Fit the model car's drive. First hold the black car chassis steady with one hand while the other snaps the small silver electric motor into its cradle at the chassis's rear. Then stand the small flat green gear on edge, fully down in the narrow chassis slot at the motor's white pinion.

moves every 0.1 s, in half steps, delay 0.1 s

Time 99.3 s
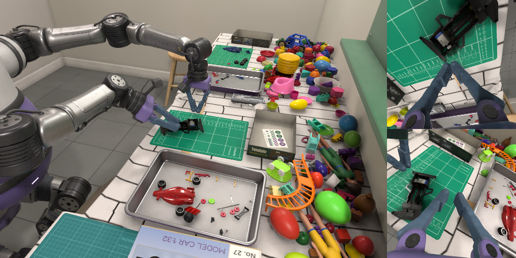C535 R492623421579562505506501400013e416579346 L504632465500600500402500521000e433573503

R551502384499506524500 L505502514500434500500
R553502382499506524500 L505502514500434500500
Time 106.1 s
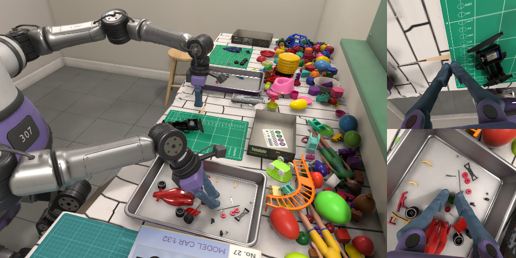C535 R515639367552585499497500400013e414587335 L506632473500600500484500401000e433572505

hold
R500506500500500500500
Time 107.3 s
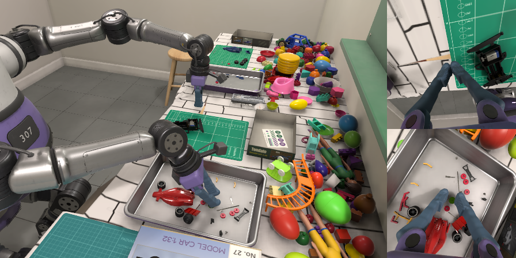C535 R515637367551586499497500400016e414586335 L506632473500600500484500401000e433572505

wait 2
R500506498
R500512498
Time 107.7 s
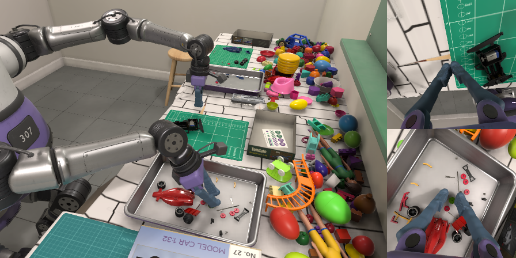C535 R515637367551586499497500400016e414586335 L506632473500600500484500401000e433572505

R498512498
R500510498
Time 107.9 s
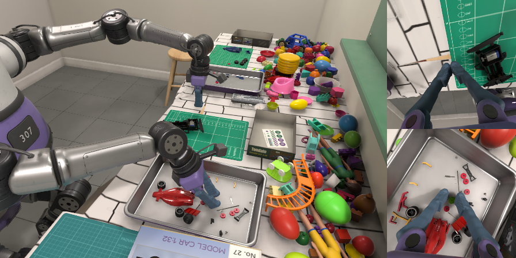C535 R515638367551586499497500400016e414587335 L506632473500600500484500401000e433572505

R500508498
hold
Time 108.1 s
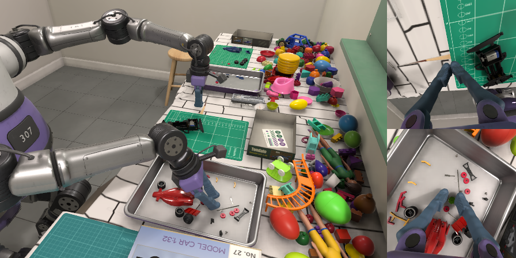C535 R515639367551586499497500400016e414587334 L506632473500600500484500401000e433572505

R500506498
hold
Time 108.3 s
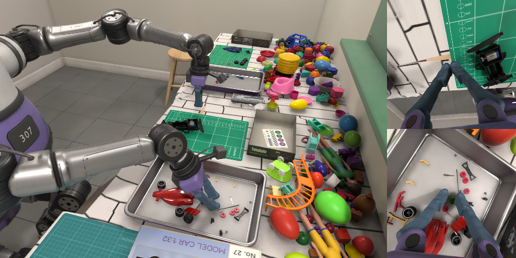C535 R515639366551586499497500400016e414587334 L506632473500600500484500401000e433572505

R500504496
R500504496
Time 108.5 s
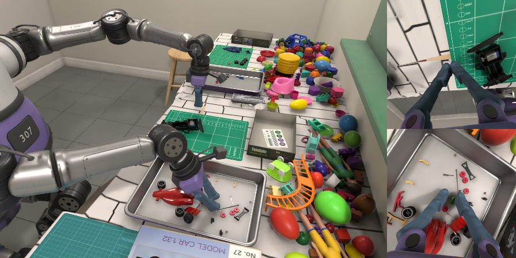C535 R515639366551586499497500400016e413587334 L506632473500600500484500401000e433572505

R500504498
hold
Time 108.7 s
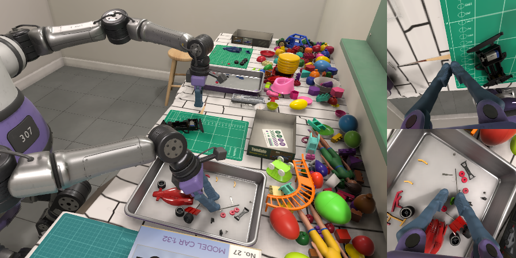C535 R515640366551586499497500400016e413587334 L506632473500600500484500401000e433572505

hold
R500496502
R500490504
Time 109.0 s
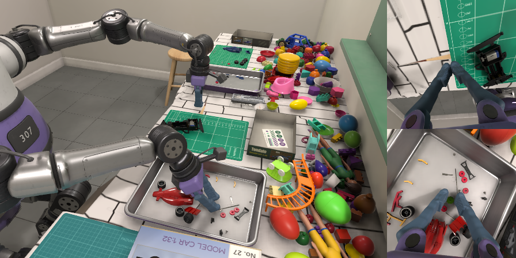C535 R515640366551586499497500400016e413587334 L506632473500600500484500401000e433572505

R500490508
R500496510
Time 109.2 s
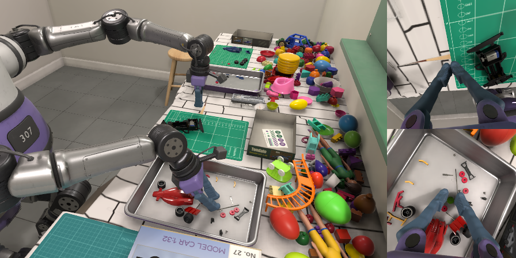C535 R515638366551586499497500400016e414587334 L506632473500600500484500401000e433572505

R500502506
R500506502
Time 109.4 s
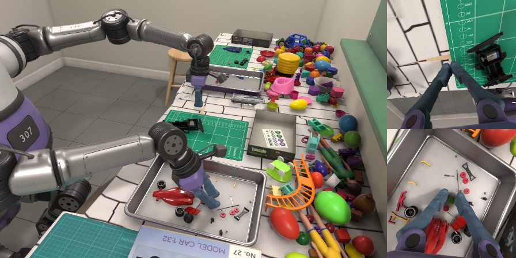C535 R515638367551586499497500400016e414587335 L506632473500600500484500401000e433572505

R500508500
R500508500
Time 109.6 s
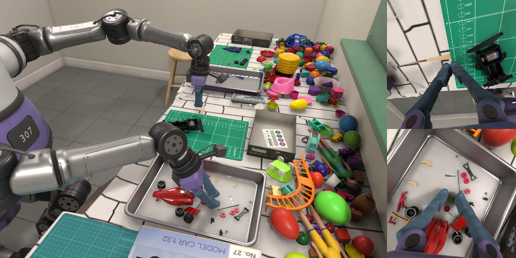C535 R515639367551586499497500400016e414587335 L506632473500600500484500401000e433572505

R500508498
R500508496
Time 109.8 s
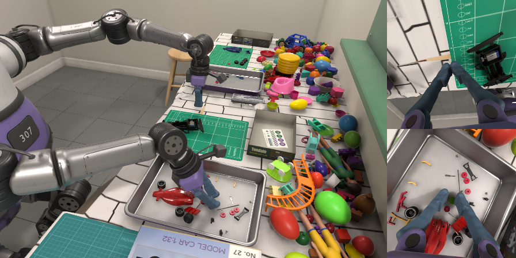C535 R515639367552586499497500400016e414587335 L506632473500600500484500401000e433572505

hold
R500508496
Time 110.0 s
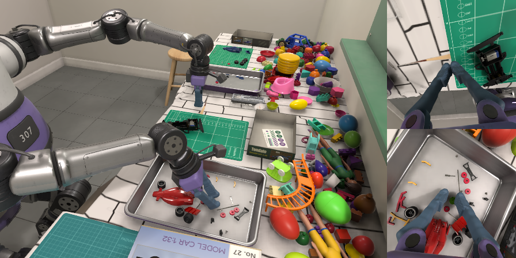C535 R515639367552586499497500400016e414587335 L506632473500600500484500401000e433572505

hold
hold
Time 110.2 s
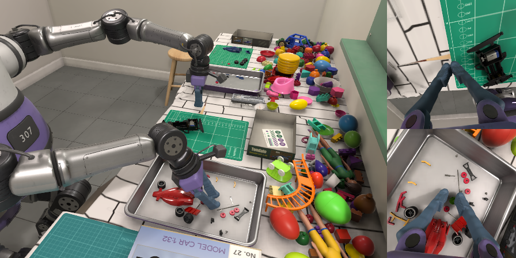C535 R515639367552586499497500400016e414587334 L506632473500600500484500401000e433572505

R500508498
R500508496
R500508494
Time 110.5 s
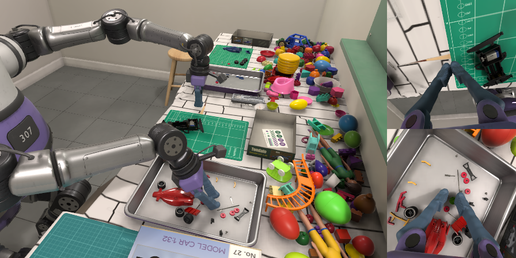C535 R515639367552586499497500400016e414587334 L506632473500600500484500401000e433572505

R500508494
hold
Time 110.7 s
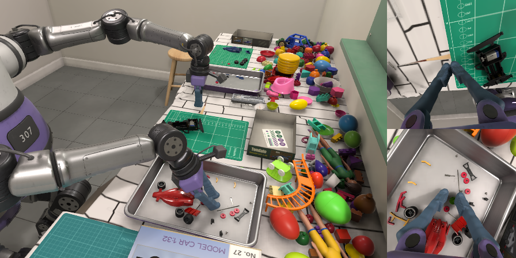C535 R515639366552586499497500400016e413587334 L506632473500600500484500401000e433572505

hold
R500502498
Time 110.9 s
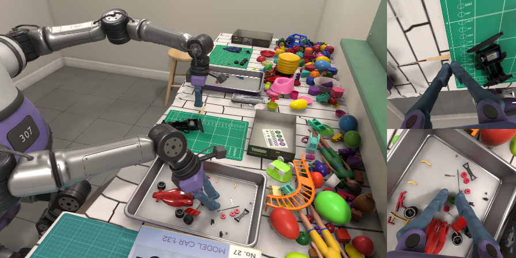C535 R515639366552586499497500400016e413587334 L506632473500600500484500401000e433572505

R500496498
hold
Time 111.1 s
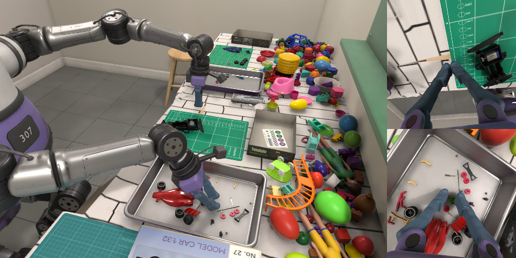C535 R515639366551586499497500400016e413587334 L506632473500600500484500401000e433572505

R500500498
R500504498
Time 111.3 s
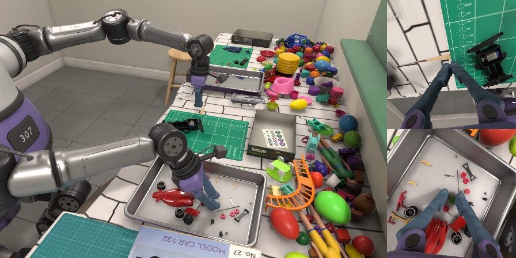C535 R515639366551586499497500400016e413587334 L506632473500600500484500401000e433572505

R500506500
R500504498
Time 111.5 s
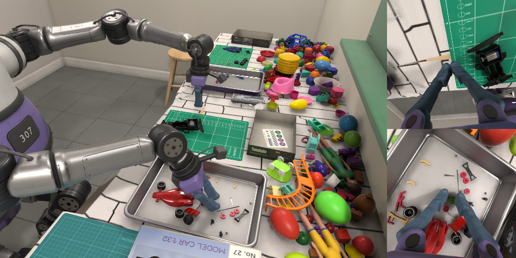C535 R515639366551586499497500400016e413587334 L506632473500600500484500401000e433572505

hold
R500504496
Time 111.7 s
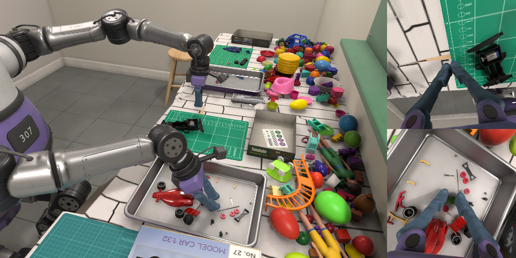C535 R515639366551586499497500400016e413587334 L506632473500600500484500401000e433572505

hold
hold
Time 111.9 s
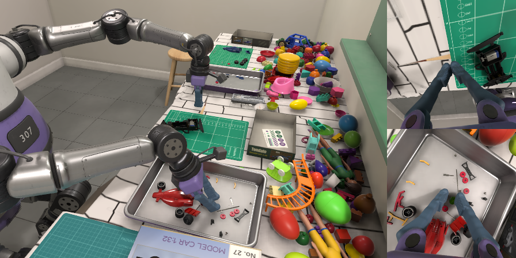C535 R515639365551586499497500400016e413587334 L506632473500600500484500401000e433572505

hold
R500504500500500500497
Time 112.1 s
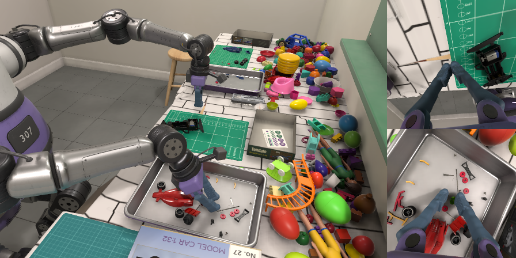C535 R515639365551586499497500400016e413587334 L506632473500600500484500401000e433572505

hold
R500504498
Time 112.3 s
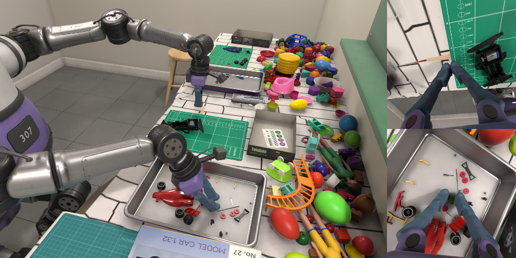C535 R515639365551586499497500400013e413587333 L506632473500600500484500401000e433572505

R502504496
R502504494
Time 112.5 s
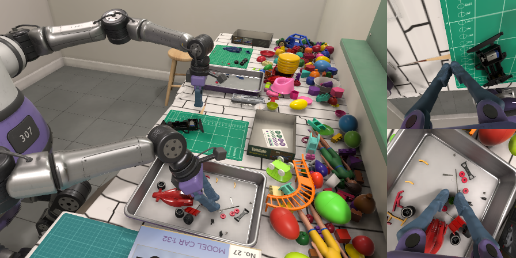C535 R515639365551586499497500400013e413587333 L506632473500600500484500401000e433572505

R500504494
R500504494
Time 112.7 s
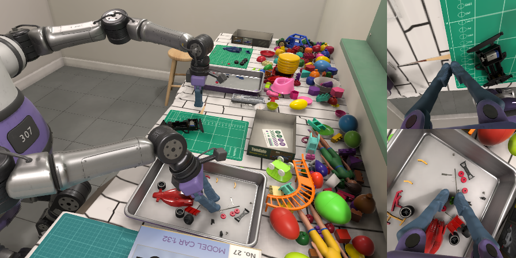C535 R515639364551586499497500400013e413587333 L506632473500600500484500401000e433572505

R500502494
hold
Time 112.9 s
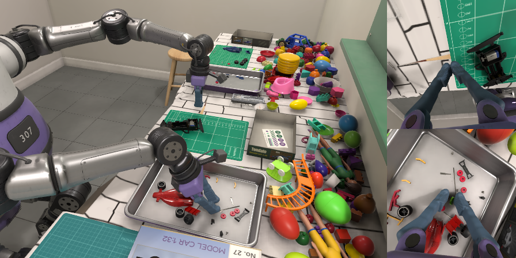C535 R515640364551586499497500400013e413587333 L506632473500600500484500401000e433572505

hold
hold
